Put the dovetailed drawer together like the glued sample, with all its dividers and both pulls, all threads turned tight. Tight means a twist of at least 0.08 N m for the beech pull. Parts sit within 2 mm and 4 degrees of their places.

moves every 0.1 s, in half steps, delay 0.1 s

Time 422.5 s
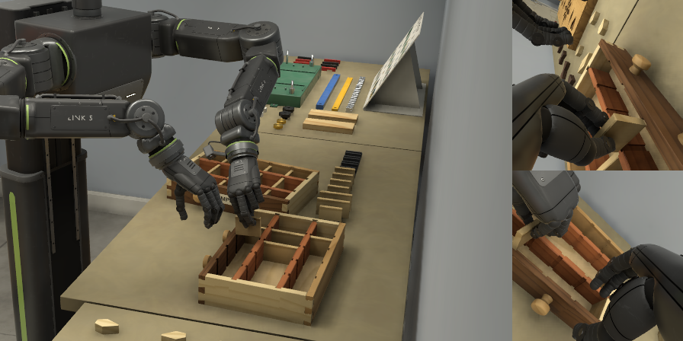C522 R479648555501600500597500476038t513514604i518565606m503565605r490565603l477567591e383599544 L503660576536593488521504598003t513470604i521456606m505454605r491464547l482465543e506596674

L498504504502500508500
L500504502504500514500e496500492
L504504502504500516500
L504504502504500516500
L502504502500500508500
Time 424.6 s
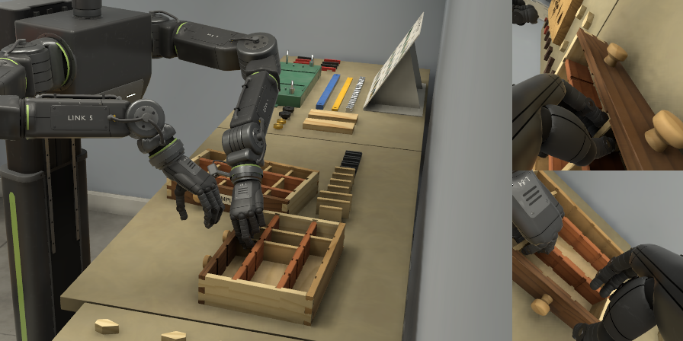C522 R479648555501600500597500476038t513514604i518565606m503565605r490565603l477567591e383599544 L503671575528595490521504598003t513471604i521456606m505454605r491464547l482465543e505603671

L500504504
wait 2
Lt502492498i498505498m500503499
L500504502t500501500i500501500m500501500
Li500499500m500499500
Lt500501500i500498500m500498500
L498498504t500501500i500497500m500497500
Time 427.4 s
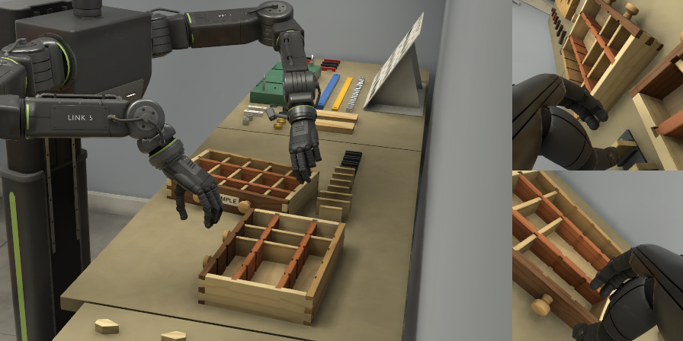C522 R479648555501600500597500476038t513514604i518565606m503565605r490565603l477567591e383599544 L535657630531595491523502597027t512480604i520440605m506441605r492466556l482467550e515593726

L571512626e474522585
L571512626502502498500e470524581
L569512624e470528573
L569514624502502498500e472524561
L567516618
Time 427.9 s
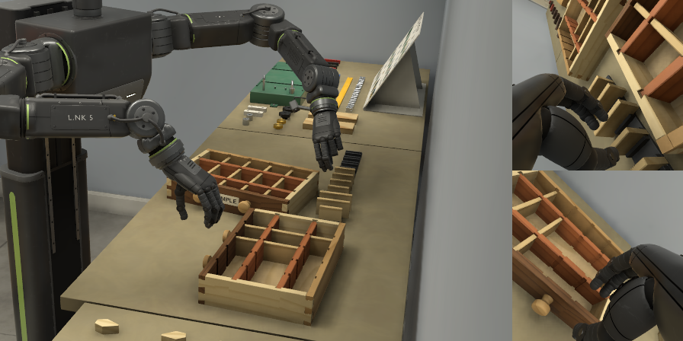C522 R479648555501600500597500476038t513514604i518565606m503565605r490565603l477567591e383599544 L550659656532594491523501597027t512480604i520440605m506441605r492466556l482467550e509598745

L559522604502500498500
L546528585
L532528557
L517526534502500498500
L506518516
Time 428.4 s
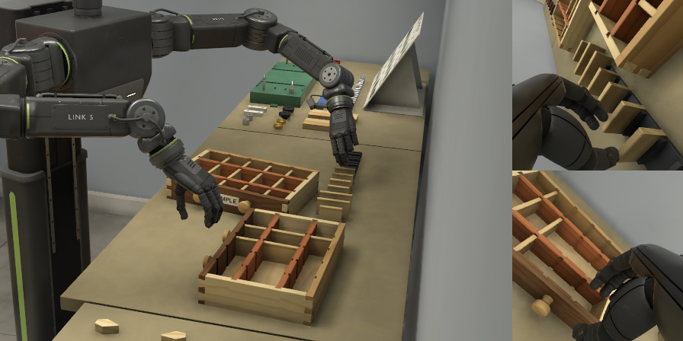C522 R479648555500600500597500476038t513514604i518565606m503565605r490565603l477567591e383599544 L561664676532594492524500597027t512480604i520440605m506441605r492466556l482467550e505603753

hold
hold
hold
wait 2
L498498498
L496498496
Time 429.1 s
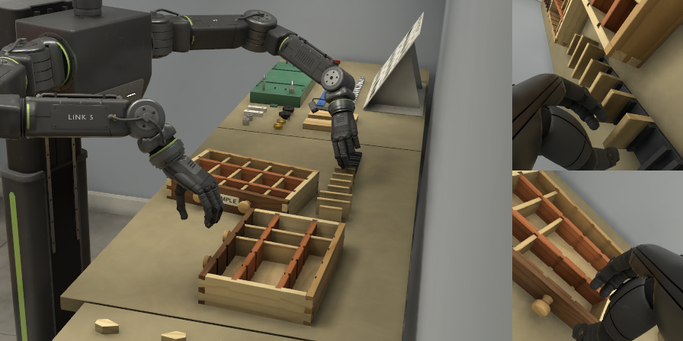C522 R479648555500600500597500476038t513514604i518565606m503565605r490565603l477567591e383599544 L562666678533594492524500597027t512480604i520440605m506441605r492466556l482467550e505604753

hold
hold
hold
hold
L498522500t500496500i500504500m500505500
R498496502 L498542500
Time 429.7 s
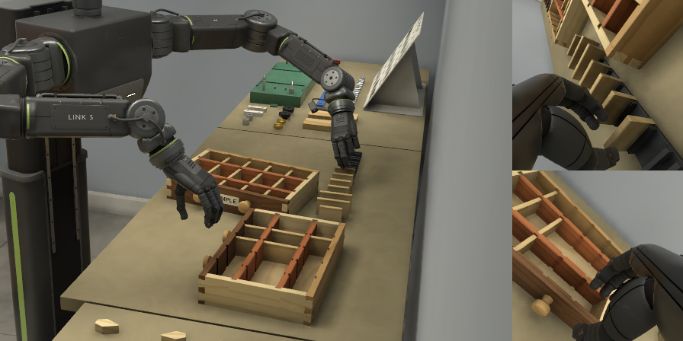C522 R479648555500600500597500476038t513514604i518565606m503565605r490565603l477567591e383599544 L562666677533594492524500597027t512480604i520440605m506441605r492466556l482467550e505604753

R498486502 L498540500t500496500i500504500m500505500
R498468502 L498524500t500496500i500504500m500505500
R498440500 Li500504500m500505500
R498414500 Lt500497500i500504500m500505500
R498404500 Lt500497500i500504500m500505500
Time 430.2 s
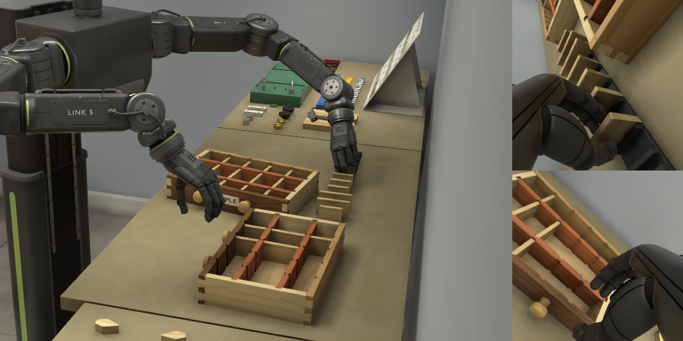C522 R480644555500600500597500476038t513514604i518565606m503565605r490565603l477567591e382598544 L562672677533594492524500597014t512475604i520447605m506449605r492466556l482467550e505606752

R498412502 Lt500496500i500504500m500505500
R498438502 Li500504500m500505500
R498462502 L498496500i500505500m500501499
L498484500t500501500i500505500
L498468500i500505500m499500499
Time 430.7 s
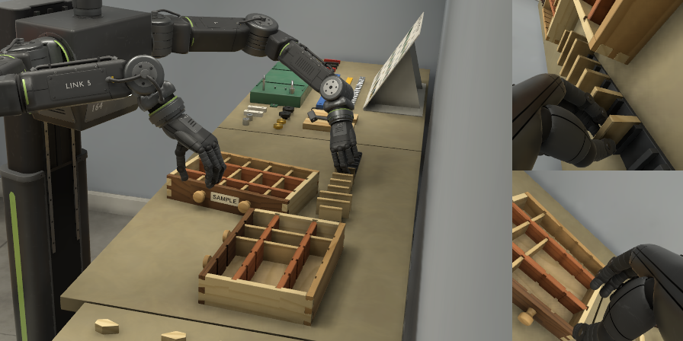C522 R479628555500600500597500476038t513514604i518565606m503565605r490565603l477567591e383594544 L562672677533594492524500597006t513472605i520453605m506454606r492466556l482467550e505606752

L498442500t500495499i499501499m499503499e498478506
L498420496t501488496i499503498m499506498r500500498l500500498e500468506
L496410482498502500500t502483494i498504497m500508497e502466498
L493416462i498506498r500500497
L490438434500504502500t501486495i498507497l501500498
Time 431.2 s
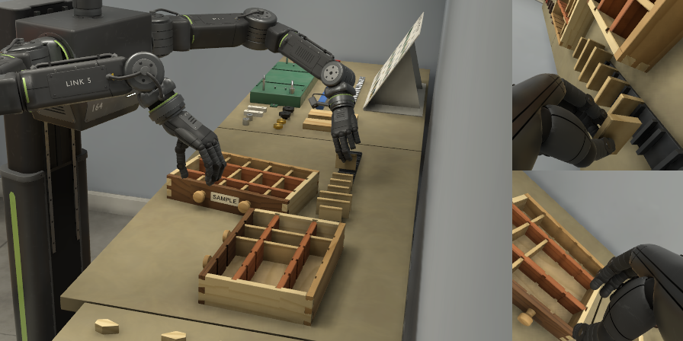C522 R479628555500600500597500476038t513514604i518565606m503565605r490565603l477567591e383594544 L562661676533594492524500597004t513471604i520454605m505455605r492466554l482467549e505601753

L489460406500504504500m499508496r500500498
L487480386500504504500r500500498l501500498
L485492374500504504500r500500498l500500498e541490403
Re500494500 L482500368500506504500e537490393
L482500366r500500498l500500498
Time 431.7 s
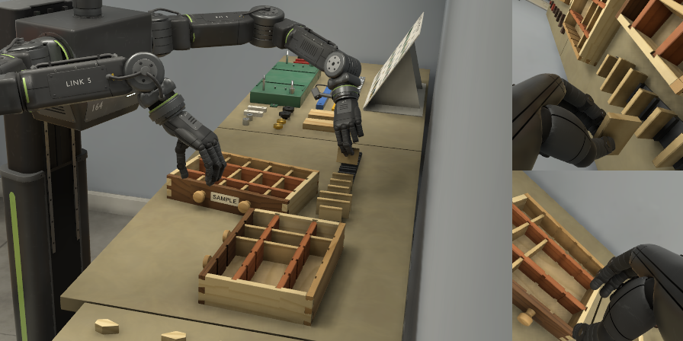C522 R480628555500600500597500476038t513514604i518565606m503565605r490565603l477567591e383594544 L560653658531595491526500596003t513470604i519454605m506455605r492466551l483467546e511598741

L482500366500506502500
L482502368500506504500
L483504376i499506498r500499498l500499499
L485502390500504502500
L488502416
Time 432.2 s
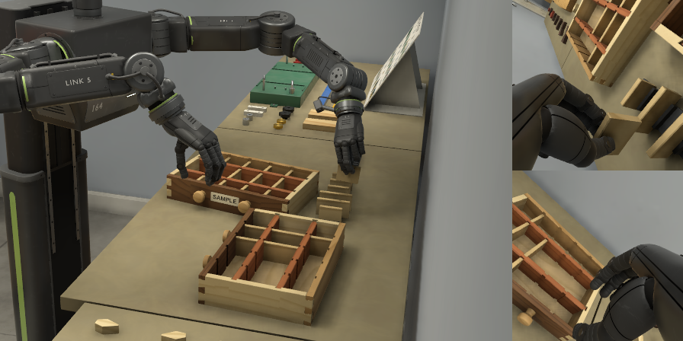C522 R479628555500600500597500476038t513514604i518565606m503565605r490565603l477567591e383593544 L557654631527596491530500595003t513470604i519454605m506455605r492466549l482467544e516598718

L490500442498502502500e498506438
R498498502 L493498470
L498498488m498509495r500499499l500499499
L498500498
L498500502500500498500
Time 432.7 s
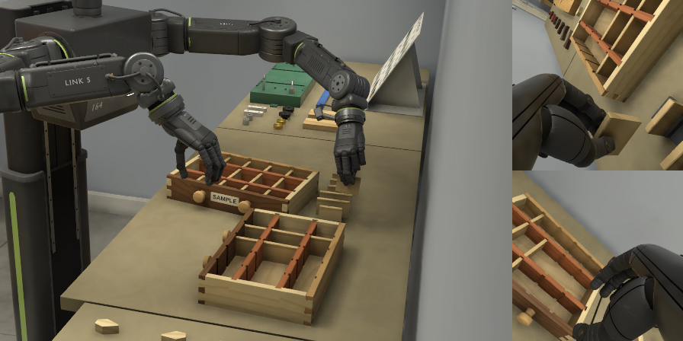C522 R479628555501600500597500476038t513514604i518565606m503565605r490565603l477567591e383592544 L556654618526596490532501595003t513470604i520454605m506455605r492465548l482466543e516599707

hold
L498498502t500487496m500508496r499499500
hold
hold
hold
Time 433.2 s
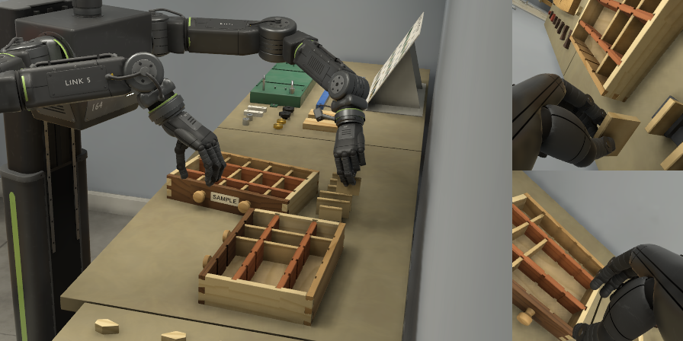C522 R479628555500600500597500476038t513514604i518565606m503565605r490565603l477567591e383592544 L556654618526596490532501595003t513470604i520454605m504455605r491464547l482465543e516599707

L500498504
hold
hold
hold
Lt499487495
B501493500
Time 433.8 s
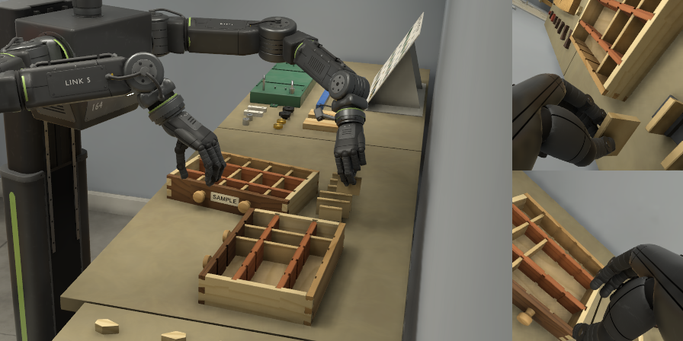C522 R479628555500600500597500476038t513514604i518565606m503565605r490565603l477567591e383592544 L556654618526596490532501595003t513470604i520454605m505455605r491464547l482465543e516599707

B502482500
L496498498 B504469500
B506459500
B507450500
B508444500
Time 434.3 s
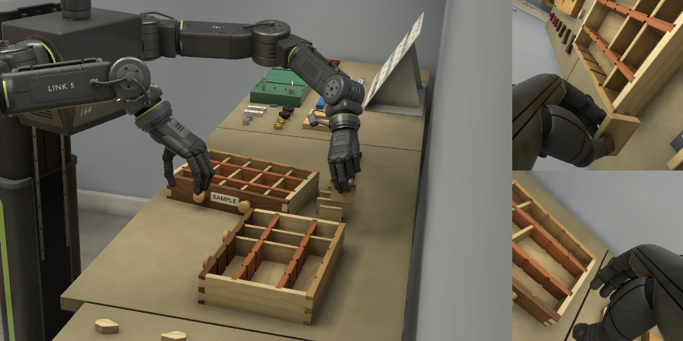C522 R474628541500600500597500476038t513514604i518565606m503565605r490565603l477567591e378592533 L551654605526596490532501595003t512471604i520454605m505455605r491464547l482465543e512599695

B508441500
B508441500
B508444500
B507450500
B506458500
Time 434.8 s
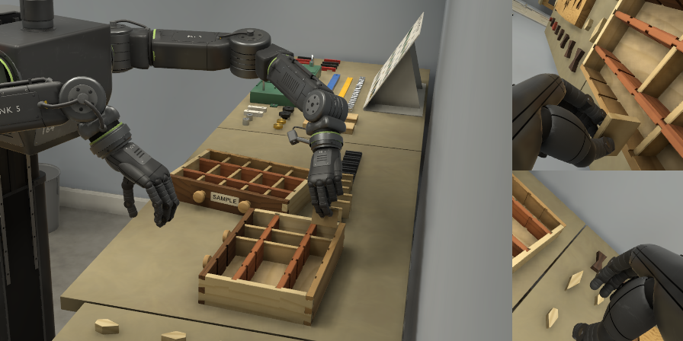C522 R462628511501600501597500476038t513514604i518565606m503565605r490565603l477567591e367592504 L538654575527596490532501595003t512471604i520454605m505455605r491464547l482465543e500599667

B505468499
B503480500
hold
hold
hold
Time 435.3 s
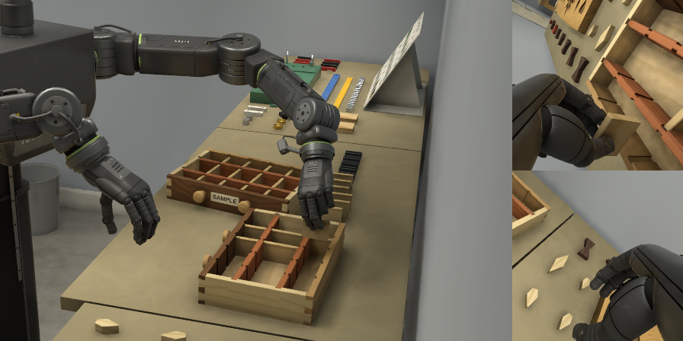C522 R457628500501600501597500476038t513514604i518565606m503565605r490565603l477567591e361592490 L534654564527596491532501595003t512470604i520454605m505455605r491464547l482465543e494599653

hold
Lt498487496m500509495
hold
hold
hold
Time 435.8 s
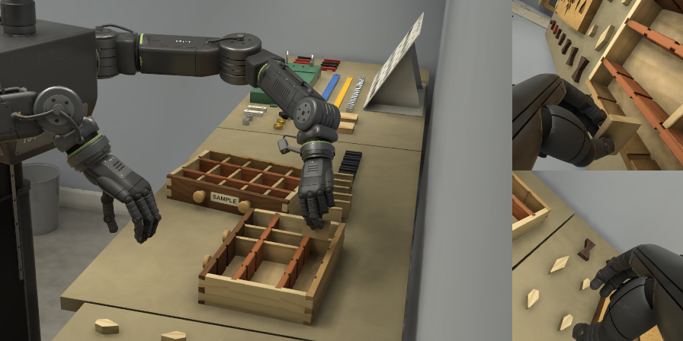C522 R457628500501600501597500476038t513514604i518565606m503565605r490565603l477567591e361592490 L534654564527596490532501595003t512471604i519455605m506455605r491464547l482465543e495599653

hold
L498502504t500486495i500504498
L498506504
L500514506500498498500
L502518508
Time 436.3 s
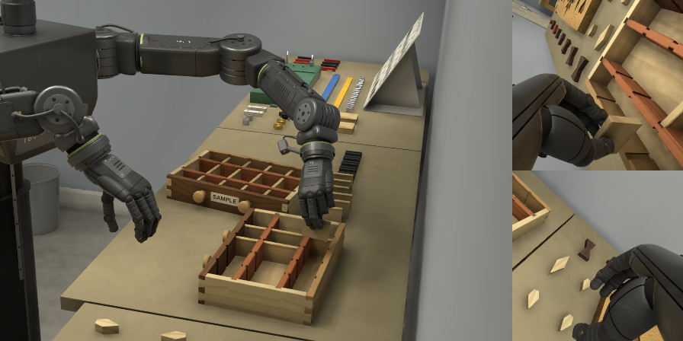C522 R458628501500600500597500476038t513514604i518565606m503565605r490565603l477567591e361592490 L534655565527596490532501595003t512471604i520455605m506455605r491464547l482465543e495599653

L502518508500498498500
L502514508
L500508506
hold
hold
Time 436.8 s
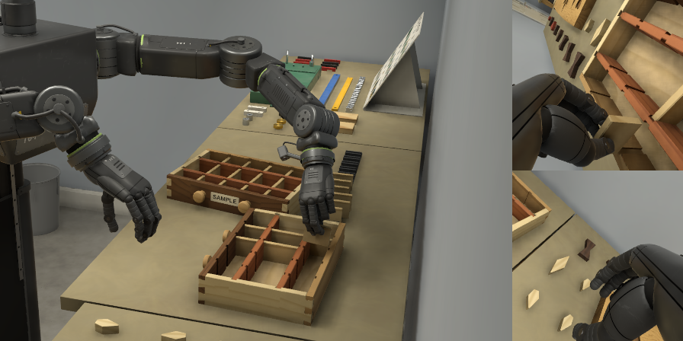C522 R458628501500600500597500476038t513514604i518565606m503565605r490565603l477567591e361592490 L535658566528596491531501595003t512471604i520455605m506455605r491464547l482465543e495601654

hold
L496500500500498496500
L496500500500496494500
L498504500
L500506500502498500500t501486495i499503499m499510494
L500510500
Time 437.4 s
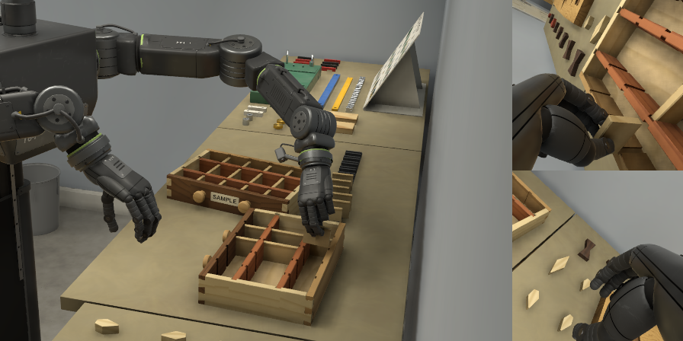C522 R458628501500600500597500476038t513514604i518565606m503565605r490565603l477567591e361592490 L535658566530595491529500596003t512471604i520455605m506455605r491464547l482465543e495600654

L500510500502500504500
L500508502500500502500
L500504502498500498500
L498504504498500490500
L496504504496500486500
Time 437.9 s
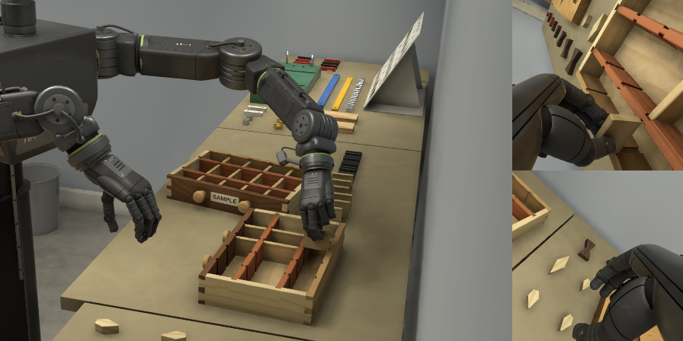C522 R458628501500600500597500476038t513514604i518565606m503565605r490565603l477567591e361592490 L535660565529595492529500596003t513471604i520454605m508456604r491464547l482465543e495601653

L494504504496500484500
L494506502494500486500
L496506502498500492500
L496506502500500500500
hold
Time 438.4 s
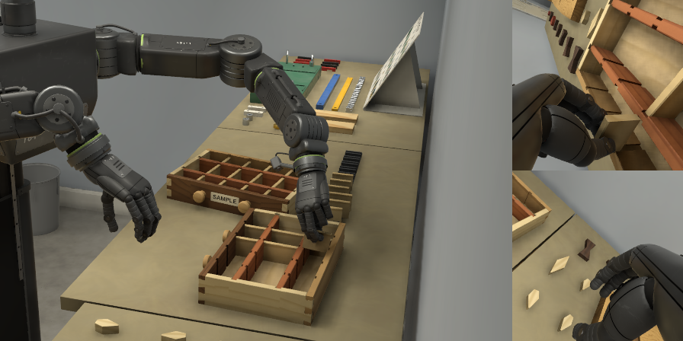C522 R458628501501600500597500476038t513514604i518565606m503565605r490565603l477567591e361592490 L535661566537592489529499596003t513471604i520455605m507456604r491464547l482465543e495601656

L496504502500500504500
hold
hold
Lt502485495
hold
L498498502
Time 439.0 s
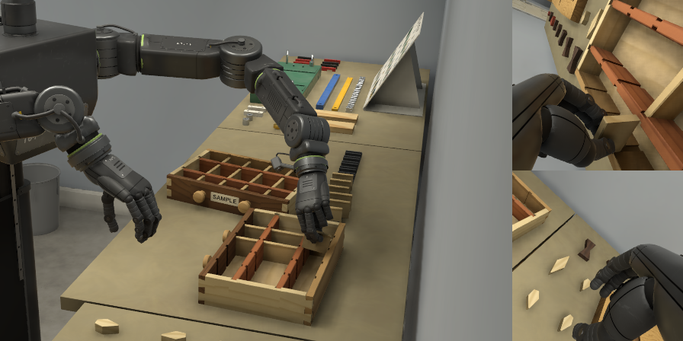C522 R458628501500600500597500476038t513514604i518565606m503565605r490565603l477567591e361592490 L535662565536593490529500596003t512471604i520455605m507456604r491464547l482465543e495601655

L498496502
L498490502
L498484502
L498480502
Re504498500 L498480502e500486496
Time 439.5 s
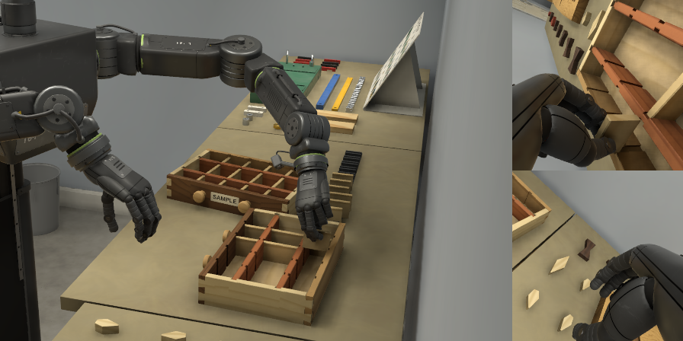C522 R458628501500600500597500476038t513514604i518565606m503565605r490565603l477567591e361592490 L535660565536593490529500596003t513471605i520454605m507456604r491464547l482465543e495601656

L498484502
hold
hold
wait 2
L498498502502502500500
L498498502504504498500t502484494i499503499
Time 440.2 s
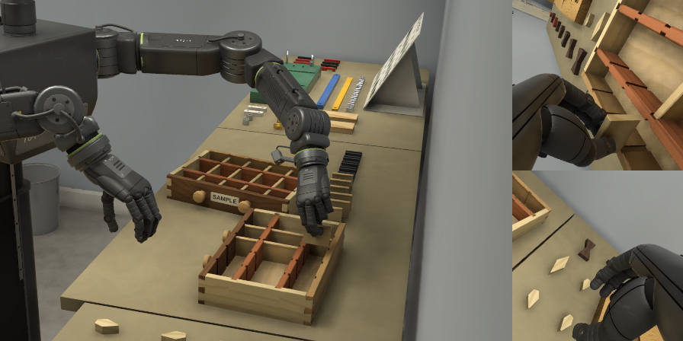C522 R458628501500600500597500476038t513514604i518565606m503565605r490565603l477567591e361592490 L535658565536593490529500596003t513471605i520454605m507456604r491464547l482465543e495598656

L498498502508506498500
L498498502510508498500
L498498500510508498500
L498498500508508498500t501486495i499505498m497509495
hold
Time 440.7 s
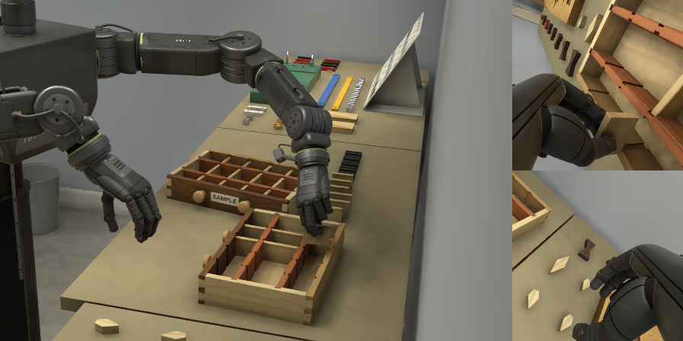C522 R458628501500600500597500476038t513514604i518565606m503565605r490565603l477567591e361592490 L535658566536593493533495594003t514471604i520453605m507456604r491464547l482465543e495598654

hold
Lt500486495m498508496
hold
Lm499507496
Lm501506497
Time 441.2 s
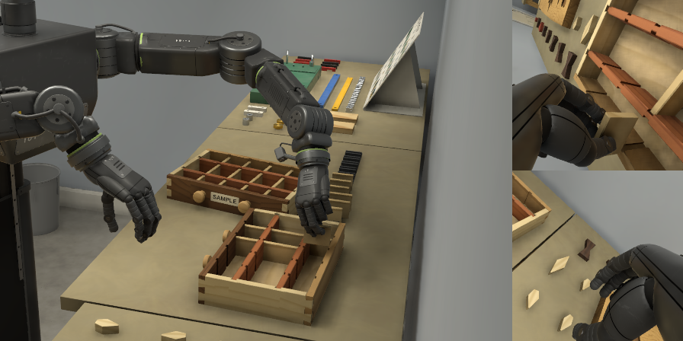C522 R458628501500600500597500476038t513514604i518565606m503565605r490565603l477567591e361592490 L535658565537593494535492593003t514471604i520453605m504456604r491464547l482465543e494598653

L498500502500502500500
L498500502500504500500
L498500504500508502500
L498498504500514502500t499486495m499508496
L498498504502516504500
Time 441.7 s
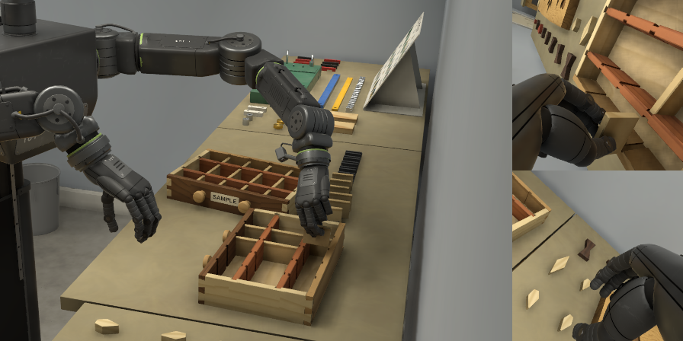C522 R458628501500600500597500476038t513514604i518565606m503565605r490565603l477567591e361592490 L535658565536593493537492593003t514471604i520453605m506456605r491464547l482465543e494599653

L498498504502514502500
L498500502500510502500
L498498502
hold
hold
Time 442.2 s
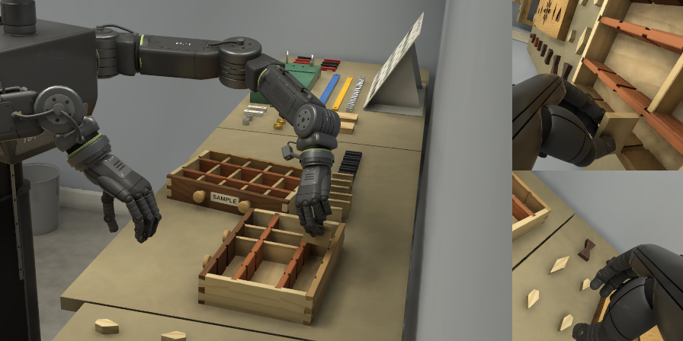C522 R458628501500600500597500476038t513514604i518565606m503565605r490565603l477567591e361592490 L535658566534594491545492589003t513471604i520453605m505456605r491464547l482465543e494601652

hold
L498500502498498498500
L498500502494494496500
L498504504494494498500
L500506504496496502500
L500510504
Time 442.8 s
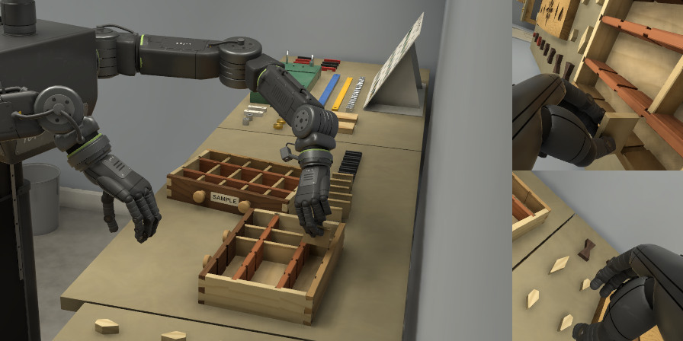C522 R458628501500600500597500476038t513514604i518565606m503565605r490565603l477567591e361592490 L535658565535593489543494590003t513471604i520453605m505456605r491464547l482465543e495601653

L500510502500500504500
L500508500
L500504500500500498500
L500502502498500490500
L496502502496500484500
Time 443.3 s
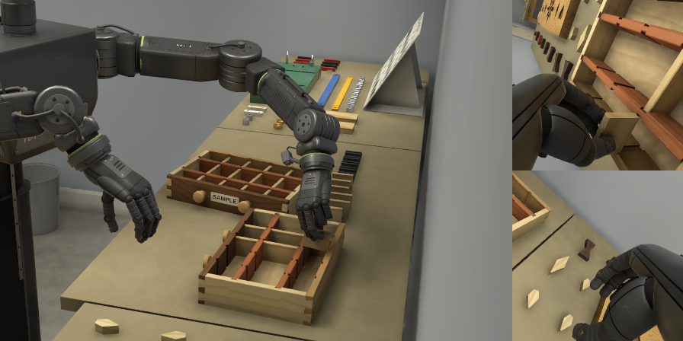C522 R458628501500600500597500476038t513514604i518565606m503565605r490565603l477567591e361592490 L535660565534594489542495590003t513471604i520453605m505456605r491464547l482465543e494603652

L496504504496500482500t498486495
L494506504496500486500
L494506502
L496506502500500502500
hold
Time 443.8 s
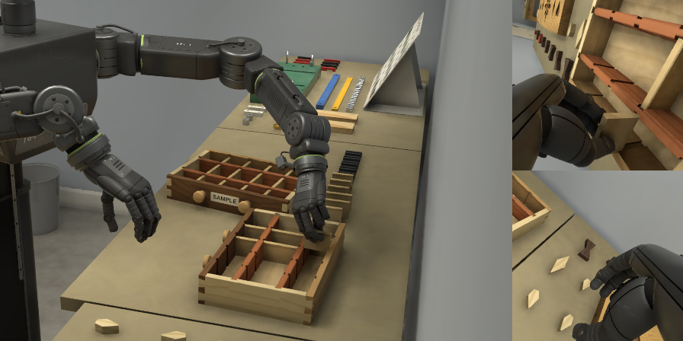C522 R458628501501600500597500476038t513514604i518565606m503565605r490565603l477567591e361592490 L535661566542590487542493591003t513471604i520453605m505456605r491464547l482465543e495602655

hold
hold
hold
L498506502
L498514502498500500500
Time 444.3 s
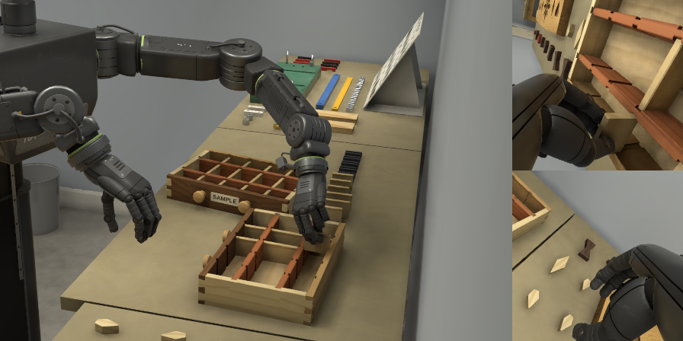C522 R458628501500600500597500476038t513514604i518565606m503565605r490565603l477567591e361592490 L535662566541591488542494591003t513471604i520453605m505456605r491464547l482465543e495602655

L498528502e498510494
L498540504498498498500e498518496
L498544504498498498500e498522494
L498540502
L498528502
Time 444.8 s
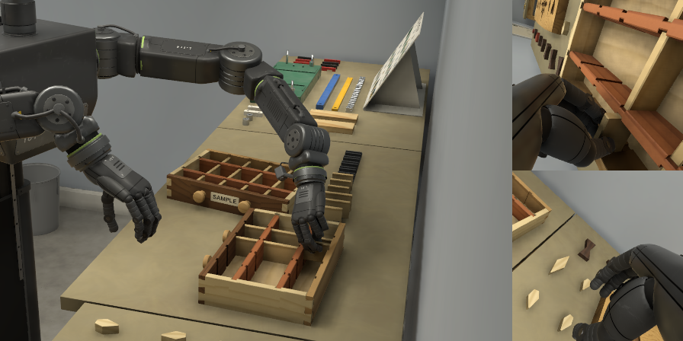C522 R458628501500600500597500476038t513514604i518565606m503565605r490565603l477567591e361592490 L535668566541590487541494591003t513471604i520453605m505456605r491464547l482465543e494605654

L498518502
hold
hold
hold
L498506502t499490497i500503499m499506497
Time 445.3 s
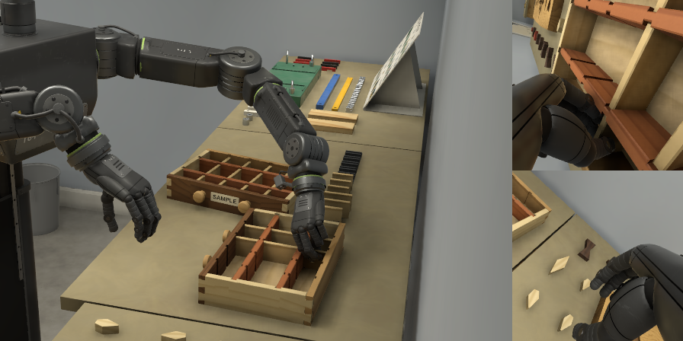C522 R458628501501600500597500476038t513514604i518565606m503565605r490565603l477567591e361592490 L535671566541590487541495591003t513471604i520454605m505456605r491464547l482465543e494607654

Lt500497499i500501500m500502499
Lt500501500i500499500m500499500
L498504504t500501500i500498500
L498502504t500501500i500497500m500498500
L496496504t500502500i500496500m500497500
L496482504t500505500i501492500m500492500r500501501l500500501
L496462504t500509500i501486500m500488500r500501504
L498440512t500506500i501486500r500501503l500502504
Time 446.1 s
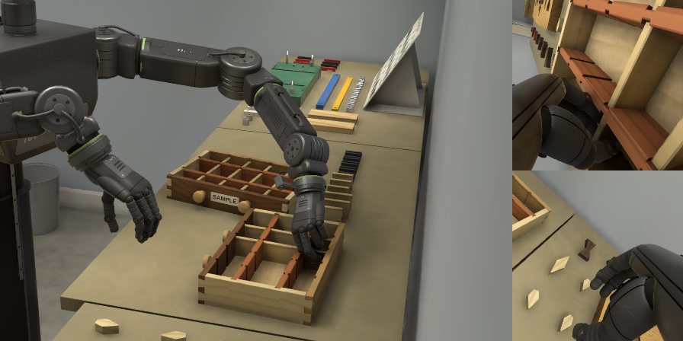C522 R458628501500600500597500476038t513514604i518565606m503565605r490565603l477567591e361592490 L535671566541590487541495591011t513475605i519450605m505451605r491464547l482465543e494607654

L505428526498498500500i500493500r500501506l501503504
Re504500500 L511436554498494502500i500500501l501502504e501464548
L520456581498492506500r500501504l500500503e498476568
L527478609500490508500i500502500m500499500r500500502l500499502e494488584
L531494629500488508500l500500501e490502590
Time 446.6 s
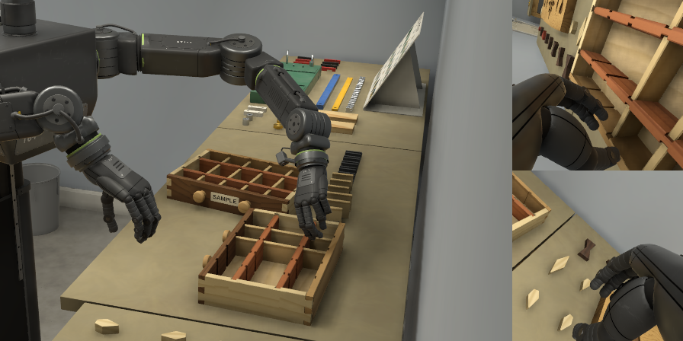C522 R458628501501600500597500476038t513514604i518565606m503565605r490565603l477567591e361592490 L536660573541590487539496592028t513481604i520440606m505441605r491466554l482467548e495600662

L534504639500486508500l501500501e485508594
L534508641498486508500e479510595
L534510641498486510500
L534512637498488510500
L529520619500490508500
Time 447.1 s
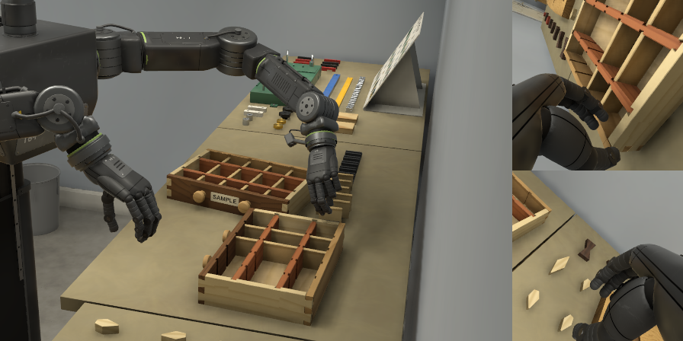C522 R458628501501600500597500476038t513514604i518565606m503565605r490565603l477567591e361592490 L543660600537592490530499595027t513481605i520441605m505441605r491466555l482467550e491601682

L523526597500490506500
L514528566
L507526538
L502518518
hold
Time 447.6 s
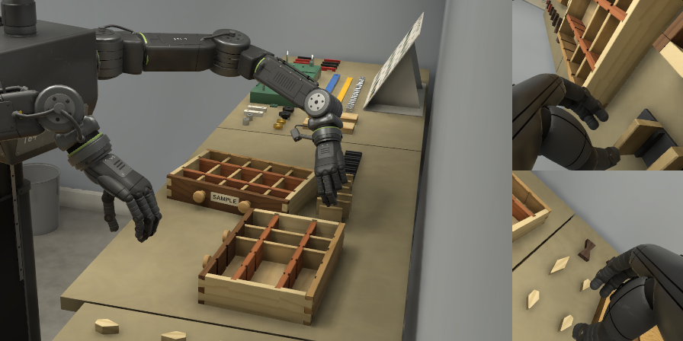C522 R458628501500600500597500476038t513514604i518565606m503565605r490565603l477567591e361592490 L547665618533594491525500597027t513481605i520441605m505441605r491466555l482467550e487605691

hold
hold
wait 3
L496500498
hold
hold
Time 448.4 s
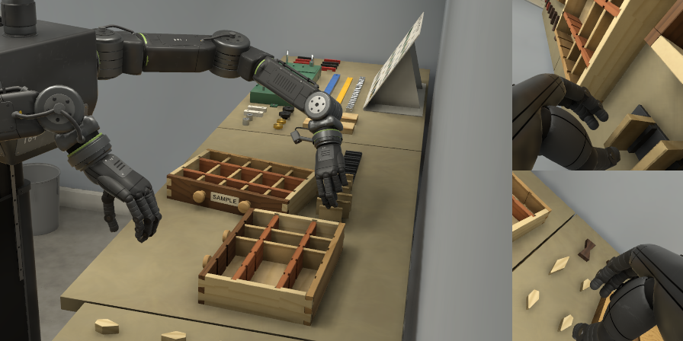C522 R458628501500600500597500476038t513514604i518565606m503565605r490565603l477567591e361592490 L548667619533594492525500597027t513481605i520441605m505441605r491466555l482467550e487606691

hold
L498522500t500497500i500502500m500502500
L498540500t500495500i500504500m500504500e506510486
L498540500t500495500i500504500m500504500e506514486
Lt500495500i500505500m500504500
Lt500496500i500505500m500504500
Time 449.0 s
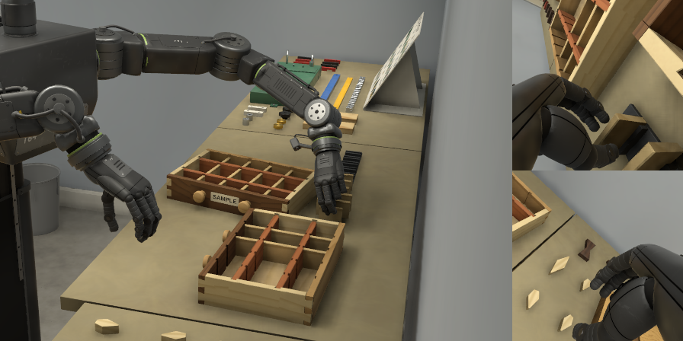C522 R458628501500600500597500476038t513514604i518565606m503565605r490565603l477567591e361592490 L548671619533594491525500597020t513477605i520444605m505444605r491466555l482467550e487607690

Lt500496500i500505500m500504500
Lt500496500i500505500m500504500
Lt500496500i500505500m500504500
Lt500495500i500505500m500505500
L498494502t500495500i500505500m500505500
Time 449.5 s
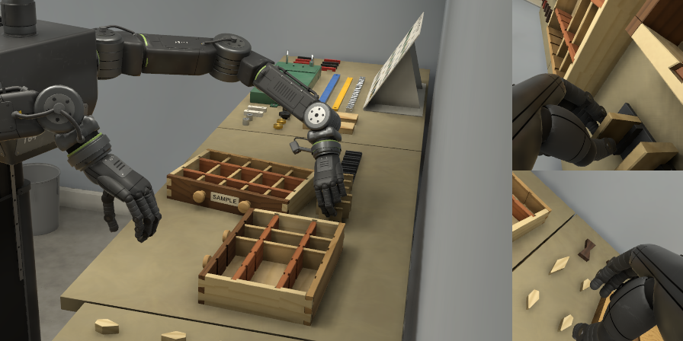C522 R458628501500600500597500476038t513514604i518565606m503565605r490565603l477567591e361592490 L548672619533594492525500597008t513471605i520451605m505450605r491466555l482467550e487607690

L498478502t499500500i499500500m500505500
L498458500t500495498i499503499m500501499
L496438488t501488496i498505498m500503498r500500498l500500499
L491426472t502482493i498508497m499504497l500500498
L482430444500500502500m499506497r500500497
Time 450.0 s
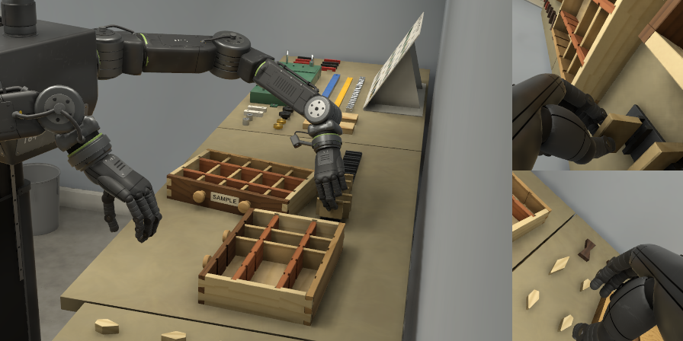C522 R458628501500600500597500476038t513514604i518565606m503565605r490565603l477567591e361592490 L548667618533594491525500597004t513470605i520453606m506452605r491466555l482467550e487605691

L476442417500502502500i499509496m499507496l501500498e521468457
L469456393500504504500t501485495r500500498l501499498
L465466377i498509497r500500498
L462474369500504504500
L460476365m500507497r500500498l500500498e523482401
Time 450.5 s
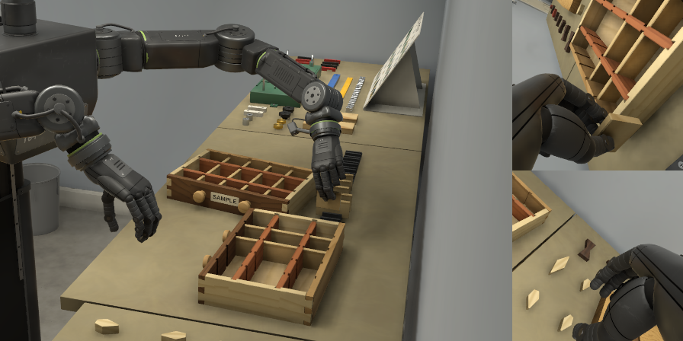C522 R458628501500600500597500476038t513514604i518565606m503565605r490565603l477567591e361592490 L543656602532595491526500597003t512469605i521453605m505452605r492466552l482466546e491600683

L460476365500504502500
L460476365500504502500
L460476367500504502500t502485494r500499498l500499498
L460476365500504502500e499488382
L460476365500504502500
